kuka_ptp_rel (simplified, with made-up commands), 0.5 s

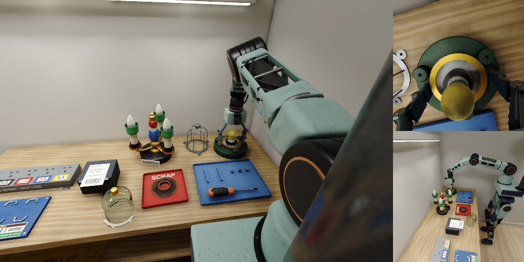R joints 0 74 -23 55 27 55 -23, 675 -115 44, 0 0 -100, 1 -100 0, 112. Torso joints 454. Base. Camera -87 187 580, 85 -13 -51, -14 -99 2

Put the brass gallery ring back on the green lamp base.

PTP_REL {A1 0.09, A2 0.18, A3 0.06, A4 -0.18, A5 0.03, A6 0.05, A7 0.00}
GRIP(130.8)
